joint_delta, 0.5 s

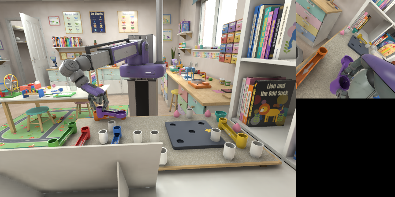R joints 16 81 121 33 -98 -116, 586 -60 143, -1 -1 -100, -17 99 -1, 28, tips 15 25 121, 23 69 123, 6 68 123, -8 28 65, -17 31 56. Torso joints 695. Base. Camera 1247 318 415, -94 -18 -30, -18 98 -2

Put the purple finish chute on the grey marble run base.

R383508453546636701485t503529489i498483495m500485494r500501498l500500500 B500500500
